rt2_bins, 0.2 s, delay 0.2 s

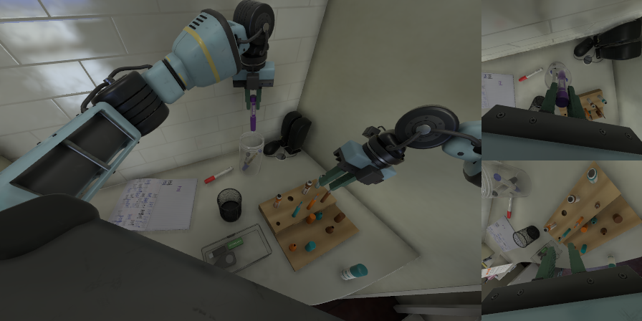R 486 -118 214, -8 39 -92, 16 -90 -40, 25. L 652 144 304, 11 -2 -99, 25 -97 5, 19. Base. Head 19 48. Camera 184 26 571, 63 22 -74, 32 -95 0

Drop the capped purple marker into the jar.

0 132 128 118 115 112 148 198 128 128 128 128 128 128 255 128 128 128 128 128
